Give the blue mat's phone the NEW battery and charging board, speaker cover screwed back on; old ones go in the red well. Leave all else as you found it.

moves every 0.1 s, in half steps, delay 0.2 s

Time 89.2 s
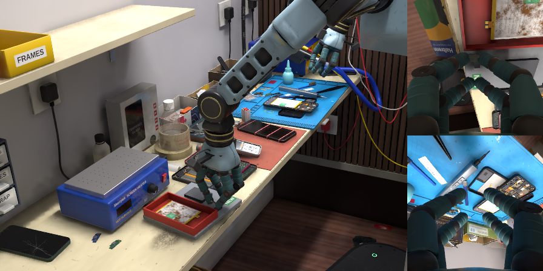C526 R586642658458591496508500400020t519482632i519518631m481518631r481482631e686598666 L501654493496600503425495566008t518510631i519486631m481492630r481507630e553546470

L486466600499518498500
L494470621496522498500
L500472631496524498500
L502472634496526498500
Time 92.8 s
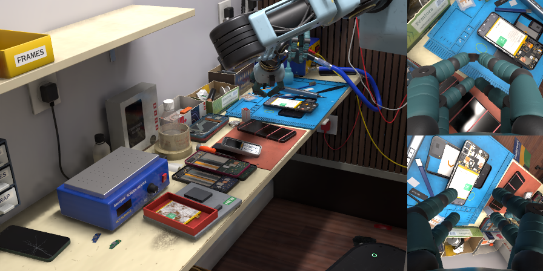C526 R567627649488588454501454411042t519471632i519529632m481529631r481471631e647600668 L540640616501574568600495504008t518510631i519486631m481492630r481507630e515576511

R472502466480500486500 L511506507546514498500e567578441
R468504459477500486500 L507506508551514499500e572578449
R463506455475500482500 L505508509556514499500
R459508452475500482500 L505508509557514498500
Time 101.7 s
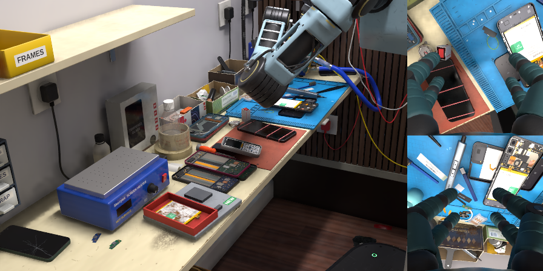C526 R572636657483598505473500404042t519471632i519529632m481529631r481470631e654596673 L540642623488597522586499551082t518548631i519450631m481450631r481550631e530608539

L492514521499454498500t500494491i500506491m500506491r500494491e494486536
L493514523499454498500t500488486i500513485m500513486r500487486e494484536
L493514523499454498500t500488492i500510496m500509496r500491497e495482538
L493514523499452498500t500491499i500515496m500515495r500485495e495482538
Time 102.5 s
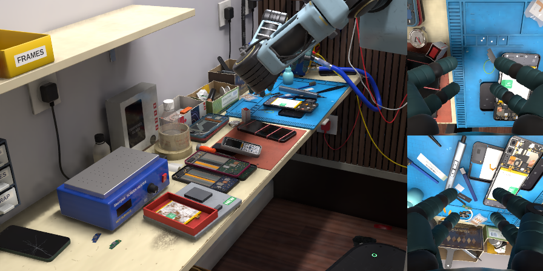C526 R572636657483598505473500404042t519471632i519529632m481529631r481470631e654596672 L537648630482598511547499588037t519528618i519474617m481474616r481526616e528602551

L490514522499454498500t500494494i500504494m500504494r500496494e507488538
L492514521498454497500t500496496i500504496m500505496r500495496
L491518520499458498500t500494499i500506499m500506499r500494499
L493522516501464497500t500495500
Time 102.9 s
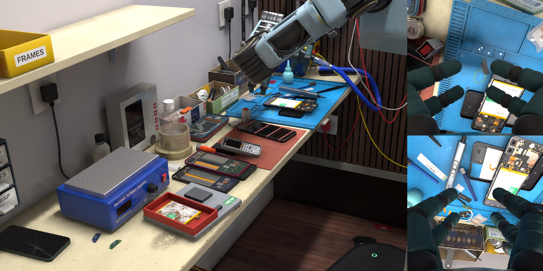C526 R572636657483598505473500404042t519471632i519529632m481529631r481470631e654596673 L536650635481598505522499598029t519523610i519478610m481479610r481522610e528599558

L497532511502476499500t500495500i500505500m500505500r500495500
L499538505500486500500t500495500i500505500m500504500r500496500
L501542502t500497498i500506497m500505497r500495497
L502540499t500493495i500511492m500511492r500489492
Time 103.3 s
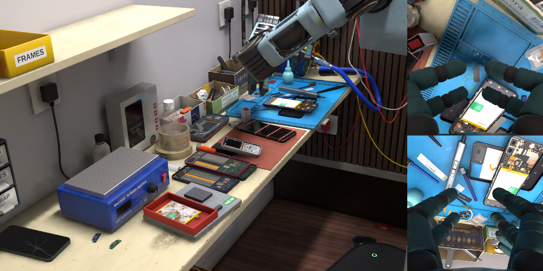C526 R572636657483598504473500404042t519471632i519529632m481529631r481470631e654596673 L534654638482598500500500600017t519517609i519484609m481484609r481516609e531600562

L502534499t500498499i500503498m500503498r500497498
L501524497t500496499i500505498m500505498r500495498
Lt500502503i500495504m500495504r500505504
Lm500495504r500505504
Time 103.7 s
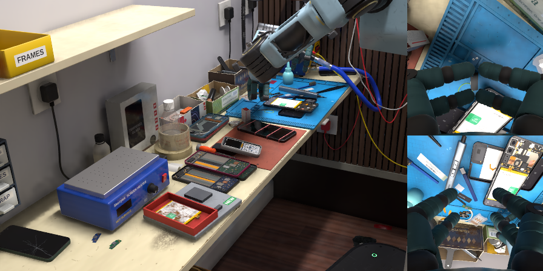C526 R572636657483598504473500404042t519471632i519529632m481529631r481470631e654596673 L534661638482598499498501600002t519510606i519492605m481493605r481508605e533602563

hold
Lt500501501
Li500499501
hold
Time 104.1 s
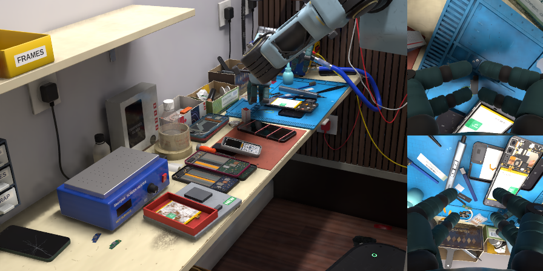C526 R572636657483598504473500404042t519471632i519529632m481529631r481470631e654596673 L534663638482598499498500600008t519512609i519488608m481488609r481512609e534602563

hold
L499502498497500499500
L499504498492500498500
L499508498485498498500
L499510498479498496500
L499512498479498496500
L499510498482498497500
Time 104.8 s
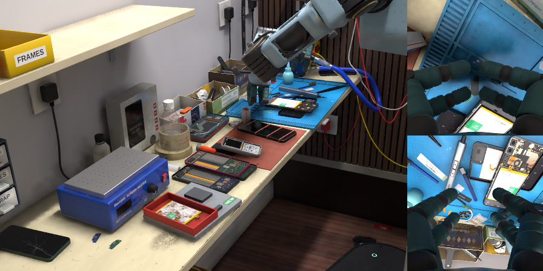C526 R572636657483598504473500404042t519471632i519529632m481529631r481470631e654596673 L534663638483598495498504600009t519512609i519487609m481488609r481513609e535602565

L499510498487498498500
L499506498493500500500
L501506497
hold
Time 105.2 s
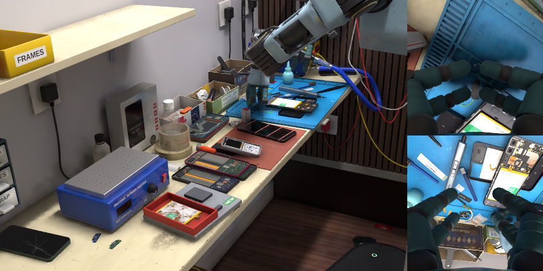C526 R572636657483598504473500404042t519471632i519529632m481529631r481470631e654596673 L534665638485598484496515599009t519512609i519487609m481488609r481513609e538600571

L501502497
hold
hold
hold
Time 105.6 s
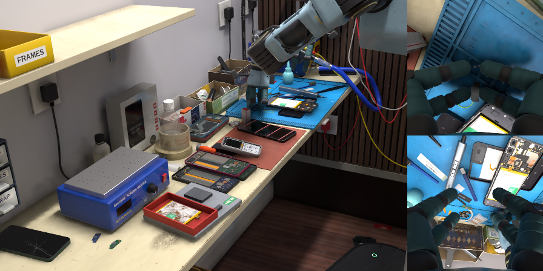C526 R572636657483598504473500404042t519471632i519529632m481529631r481470631e654596673 L534666638485597483497517599009t519512609i519487609m481488609r481513609e539600572

hold
L501500497
L501502497
hold
L501504497
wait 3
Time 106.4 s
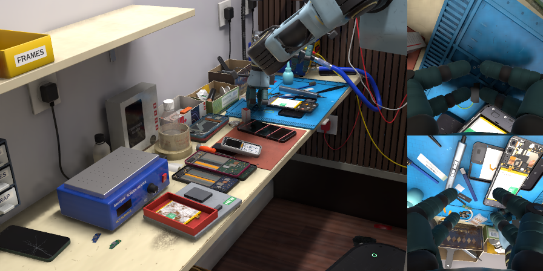C526 R572636657483598504473500404042t519471632i519529632m481529631r481470631e654596673 L534667638485597483497517599009t519512609i519487609m481488609r481512609e539600572

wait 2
Lt500495500i500505500m500505500r500496501
hold
Lt500495500i500505500m500505500r500496501
Lt500495500i500505500m500505500r500496501
Lt500500499i500501499m500502498r500499499
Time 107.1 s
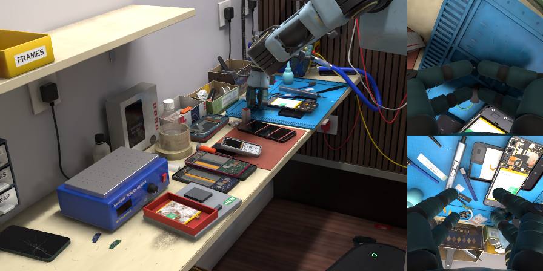C526 R572636657483598504473500404042t519471632i519529632m481529631r481470631e654596673 L534667638485597483497517599002t519509609i519490609m481491609r481510608e539600572

Lt500499498i500503497m500504496r500497497
hold
hold
hold
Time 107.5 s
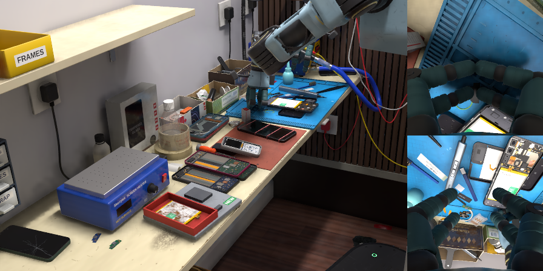C526 R572636657483598504473500404042t519471632i519529632m481529631r481470631e654596673 L534667638485597483497517599000t519507608i519493609m481491610r481509609e539600572

hold
L501496497
L502494499
L502490499
L500490500
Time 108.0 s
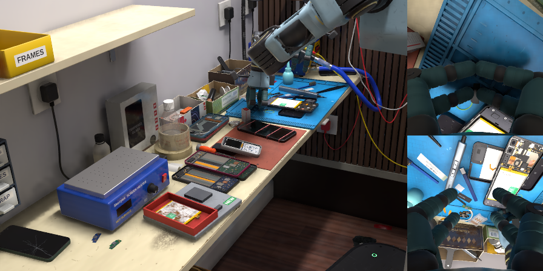C526 R572636657483598504473500404042t519471632i519529632m481529631r481470631e654596673 L534667637485597483497517599000t519507608i519494608m481491609r481509608e539600572

L499488498
hold
L501492497
hold
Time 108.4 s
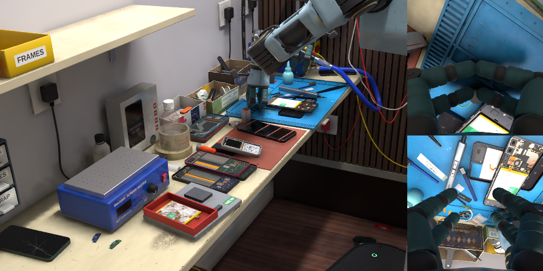C526 R572636657483598504473500404042t519471632i519529632m481529631r481470631e654596673 L534666638485597483497517599000t519507608i519494608m481491609r481509608e538599572

hold
hold
R502500503499506498500t500504500i500496500m500496500r500505500 L501494497
R508502509497514495500t500508498i500489497m500489497r500511497 L501490497
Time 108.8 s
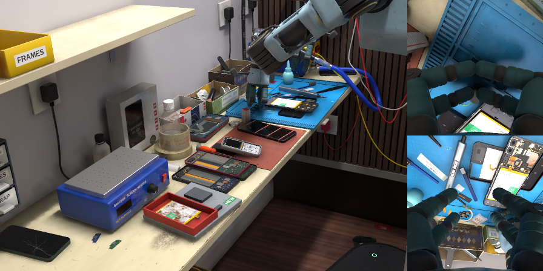C526 R572636657483598504473500404042t519471632i519529632m481529631r481470631e654596673 L534665638485597483497517599000t519507608i519494608m481491609r481509608e538599572

R514504519495528491500t500505500i500495500m500495500r500505500 L501480497
R521506527493540488500t500510500i500490500m500490500r500510500 L503474498500504500500
R525506534493548485500t500504501i500497501m500497501r500503501 L509470499502512499500
R529506536492552484500t500505500i500495500m500496500r500504500 L513468499503524498500
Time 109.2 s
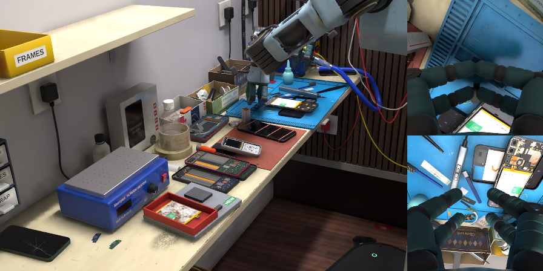C526 R573637659486599504464499407029t519477631i519522631m481522631r481477631e655596672 L534663638485597483497517599000t519507608i519494608m481491609r481509608e537599572

R528508534491554485500t500505500i500495500m500495500r500505500 L520470497506536499500
R526510531491556485500t500506500i500495500 L525472499508546498500
R521512523488556488500i500495500m500495500r500505500 L529476498510554497500
R516514514488556491500t500506497i500492497m500492497r500508497 L532478499510558497500e485502476
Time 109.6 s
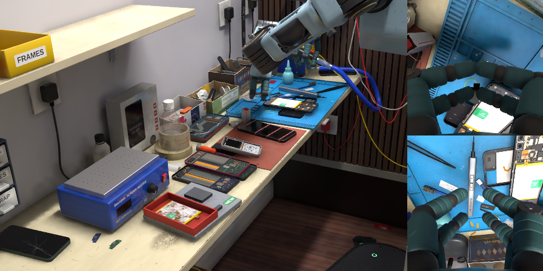C526 R578638666496600501438498422015t519485631i519516631m481516631r481483631e655597672 L536658638483598488511514598000t519507608i519494608m481491609r481509608e535598570

R509516506487556494500t500514494i500480491m500480491r500520491 L534478498509558495500
R505518501487556494500t500502499i500497499m500497499r500503499 L535478500509558495500
R504516500487558494500t500505499i500492497m500492497r500508497 L534478498509558495500
R503516498488558496500t500498501i500501501m500501501r500499501 L532478499510558497500
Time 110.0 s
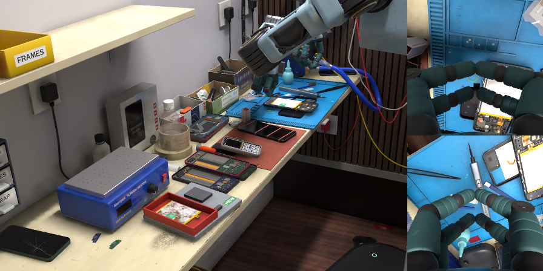C526 R580641668500600494416497446000t519494628i519506628m481506628r481494628e656598671 L541654638483599499542509590000t519507608i519494608m481491609r481509608e532598566

R503516498488556496500t500509496i500486493m500486493r500514493 L531478497510558497500
R502518496486556497500t500501502i500500503m500501503r500499503 L531478497511556498500
R503520498486556497500m500501503r500499503 L531480497512556497500
R502518496486556497500t500502501i500499502m500500502r500500502 L532484499516554500500
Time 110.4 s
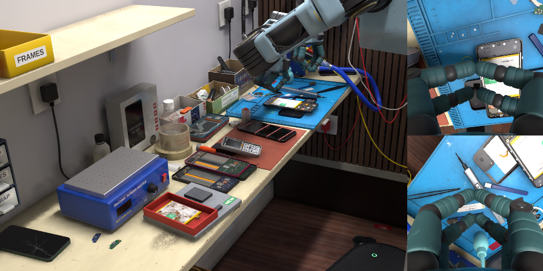C526 R581644668500599486403497477000t519494629i519505628m481506628r481494628e656601669 L546651638486599509570503571000t519507608i519494608m481491609r481509608e529597562

R503518493486554497500m500497500r500503500 L533488501522554501500
R500518488487550498500t500511495i500484492m500485493r500515493 L534494503527552502500
R494520483488544500500t500521488i500470480m500471481r500529481 L534496503529550501500
R487520475491536501500t500529479i500459464m500460465r500540465 L533498504530550503500
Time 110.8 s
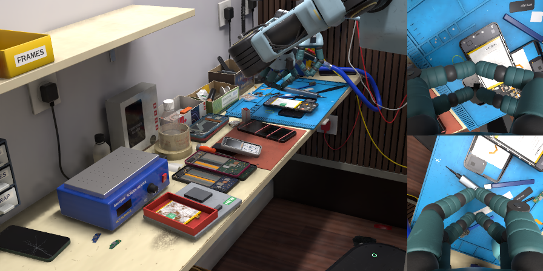C526 R581647668497598479400498509000t519494631i519507632m481507631r481493631e658603667 L551648639491597523589498546000t519507608i519494608m481491609r481509608e526596558

R485520472491532501500t500529478i500459462m500460463r500540463 L533498504532550502500
R483522468492528502500m500460464r500540464 L533498504532550502500
R482522466492528502500 L533496504532550502500
R481522465493526504500 L533496504530550503500
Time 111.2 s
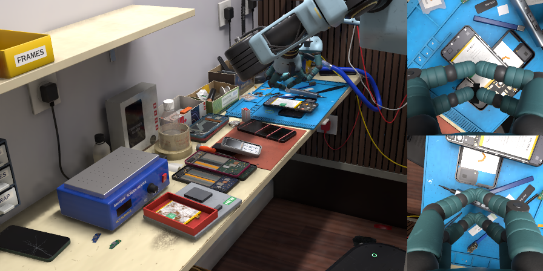C526 R579651664491596474405499530000t518496630i519505631m481504630r481495630e659607664 L557648640498591541598494518000t519507608i519494608m481491609r481509608e523596552

R482520466493526504500t500528480 L531496505532550502500
R484520470493522504500 L530496503532550502500
R487516475495518503500 L528498504533546501500
R490512480497512502500 L524500504537538499500
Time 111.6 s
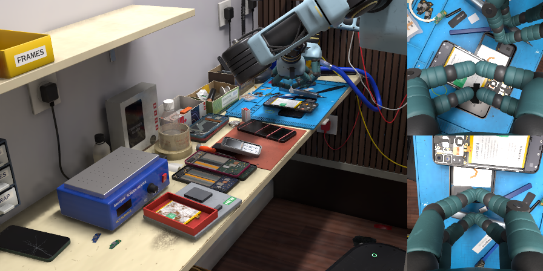C526 R576654658486595472410500544000t518496630i519505631m481504630r481495630e659610661 L562647642511583555599495488000t519507608i519494608m481491609r481509608e522596546

R493508485 L518504506541528494500
R495506489 L512508504545520489500
R497506490 L508510505547514485500m500504497
R497506490 L505512504551510483500
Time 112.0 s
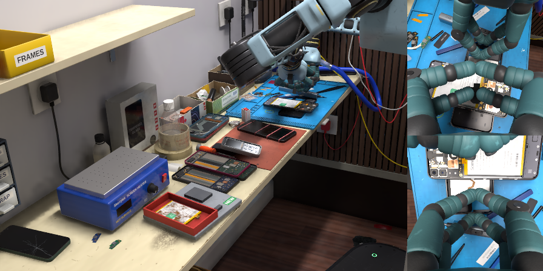C526 R574657655483594471414500550000t518496630i519505631m481504630r481495630e659612658 L566647643525570567594499466000t519507608i519494608m481491609r481509608e521596540

R498506492 L505514504550508482500
R498504492 L505514504550508482500
R499504494 L505514504548506483500
L503512505546506484500e512514512
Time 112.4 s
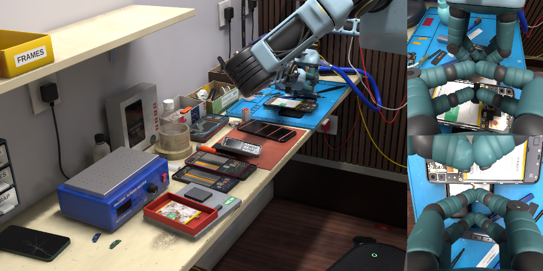C526 R573658654483594471414500550000t518496630i519505631m481504630r481495630e658612658 L568649645535546581592500460000t519507608i519494608m481491609r481509608e522599533

R502502496 L502510503537504487500e509512518
L501506502527504491500
L503502501516502495500
hold
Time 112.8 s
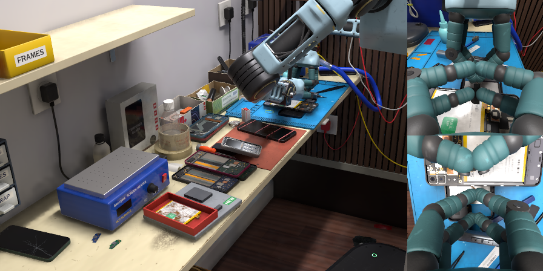C526 R573658653483594471414500550000t518496630i519505631m481504630r481495630e658612657 L568651646541522588590502457000t519507608i519494608m481492609r481509608e524601533

L502500499
hold
hold
R499498498
L503500501
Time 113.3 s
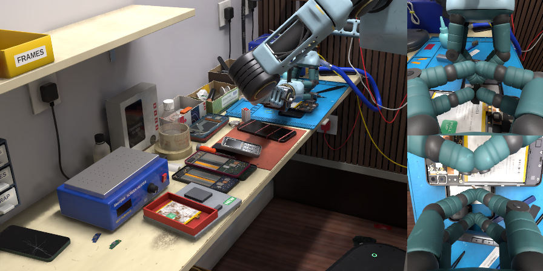C526 R573658653483594471414500550000t518496630i519505631m481504630r481495630e658613657 L568651646542517589590503457000t519507608i519494608m481492609r481509608e525602535

R497498495 L504502502
R498500492 L504506502
R497500490 L504506502
R497500490 L503508501
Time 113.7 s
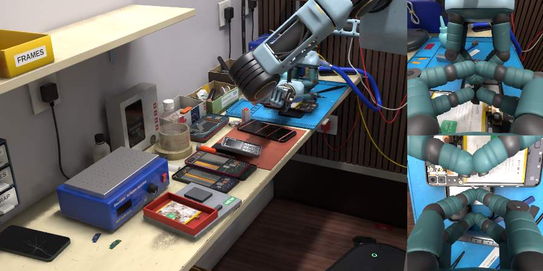C526 R573658653483594471414500550000t518496630i519505631m481504630r481495630e658613657 L568651646542518589590503457000t519507608i519494608m481492609r481509608e525602535

R497500490 L502506499
R496500493 L502506499
R498500492 L502504499r500496498
L502504499
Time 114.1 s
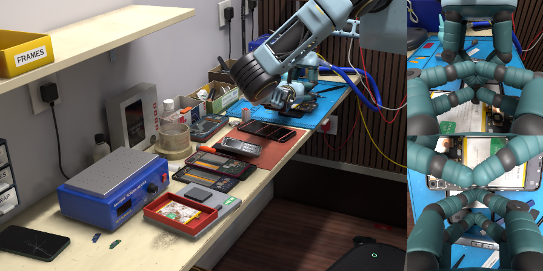C526 R572658652483594471414500550000t518496630i519505631m481504630r481495630e657613657 L569652647542518589590503457000t519507608i519494608m481491609r481509608e525603536

R500500496
hold
hold
hold
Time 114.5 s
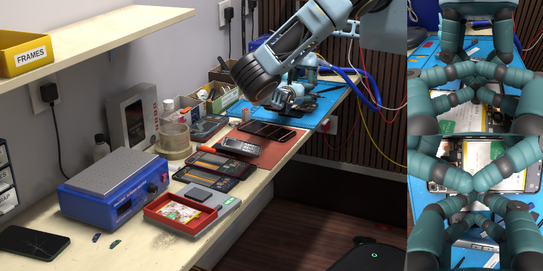C526 R572659651483594471414500550000t518496630i519505631m481504630r481495630e657613656 L569653647542517589590503457000t519507608i519494608m481491609r481510609e526603536

L499500498i500501499
Lt500501500i500499500m500502499r500498499
Lt500505501i500495501m500498500r500502500
Lt500505501i500495501m500497500
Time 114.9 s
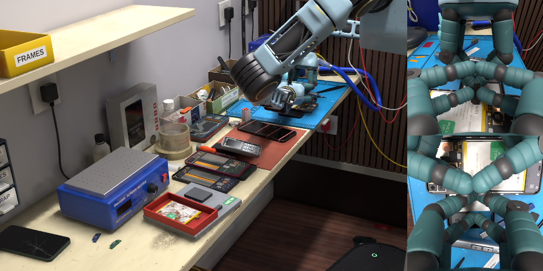C526 R571659651483594471414500550000t518496630i519505631m481504630r481495630e657613656 L569653647542518589590503457000t519507608i519494608m481491609r481510609e526603536

Lt500504501m500496500r500503500
Lr500502500
Lt500503500i500497500m500497500r500503500
hold
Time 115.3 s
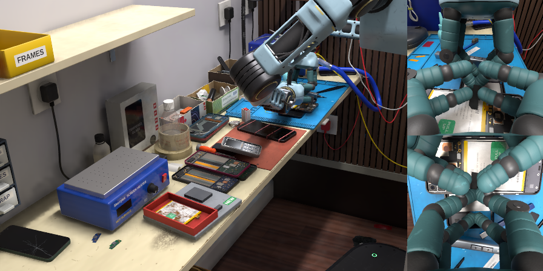C526 R571659651483594471414500550000t518496630i519505631m481504630r481495630e657613656 L568653647542518589590503457006t519512609i519489609m481489609r481511609e526603536

R502500499 L501500497
hold
Lt500501500i500498500m500498500r500502500
hold
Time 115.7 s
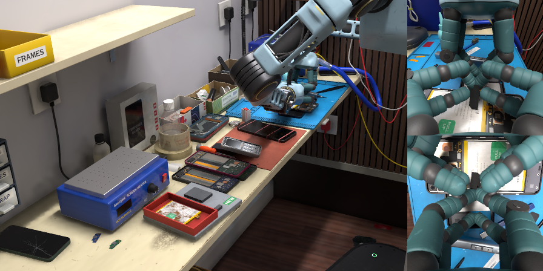C526 R571659651483594471414500550000t518496630i519505631m481504630r481495630e657613656 L568653647542518589590503457012t519514609i519486609m481486609r481514609e526603536

Lt500501500r500501500
L501498497
L500498496
L499496494
L495496489
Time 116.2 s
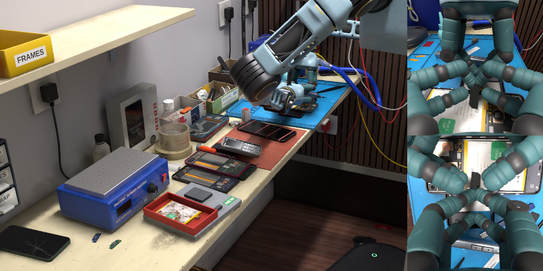C526 R571659651483594471414500550000t518496630i519505631m481504630r481495630e657613656 L568653646542518589590503457015t519515609i519485609m481484609r481516609e526603536

L492494484
L489492474
L484490465
L478490457
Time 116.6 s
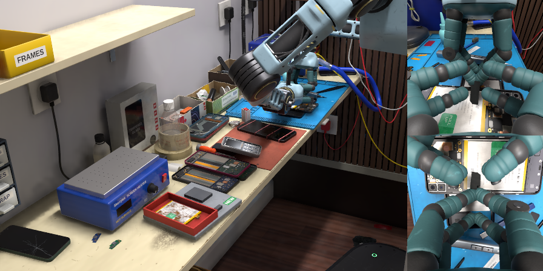C526 R571659651483594471414500550000t518496630i519505631m481504630r481495630e657613656 L567653645542518589590503457015t519516609i519484609m481484609r481516609e525602534

L476488453
L478488457502500499500
L482490466
L486494478
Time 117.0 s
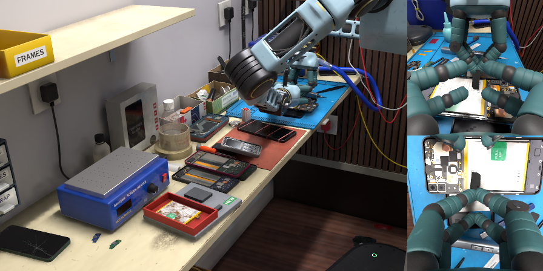C526 R571659651483594471414500550000t518496630i519505631m481504630r481495630e657613656 L564651638542518589590503457015t519516609i519484609m481484609r481516609e522599529

hold
hold
hold
hold
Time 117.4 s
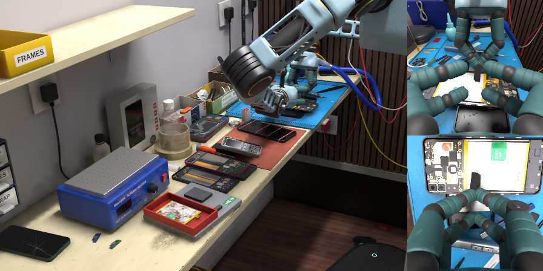C526 R571659651483594471414500550000t518496630i519505631m481504630r481495630e657613656 L561650634542517589590503457015t519516609i519484609m481484609r481516609e521596525

R502498499
R501496497
R499494494
R498492492
R498492489
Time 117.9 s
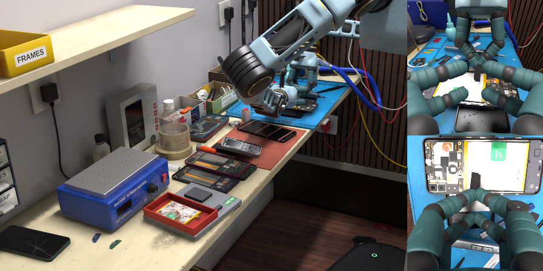C526 R571659651483594471414500550000t518496630i519505631m481504630r481495630e657613656 L561650634542517589590503457015t519516609i519484609m481484609r481516609e521596525

R497492488
R497492488
R494492487
R494494487
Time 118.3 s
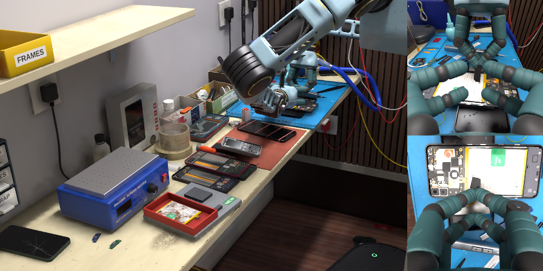C526 R571657649483594471414499550000t518496630i519505631m481504630r481495630e656613656 L561650634542517589590503457015t519516609i519484609m481484609r481516609e521596525

R494496487
R494496487
R494498487
R495498489
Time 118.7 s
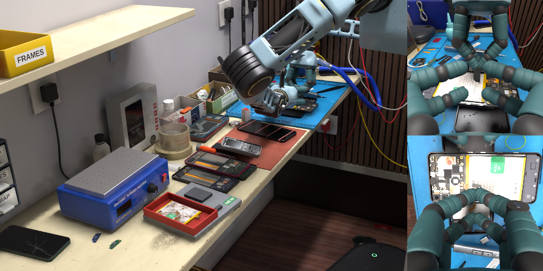C526 R570657647483594471414500550000t518496630i519505631m481504630r481495630e655613656 L561650634542517589590503457015t519516609i519484609m481484609r481516609e521596525

hold
hold
hold
hold
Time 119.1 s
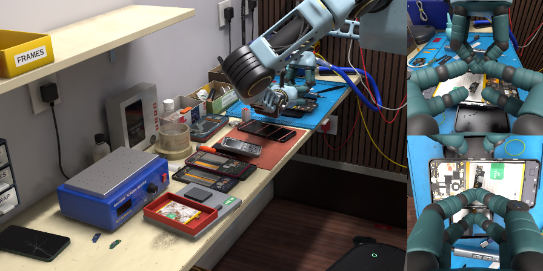C526 R569656646483594471414500550000t518496630i519505631m481504630r481495630e654614655 L561650634542517589590503457015t519516609i519484609m481484609r481516609e521596525

hold
R503492501 L502496499495500503500
R502484503t500522485i500464471m500466473r500534473 L502492499487498506500
R501470506t500507495i500484489m500486490r500515490 L503486501473496509500
R496460512501504502500t500494501i500503499m500504500r500496500 L503482501462494514500
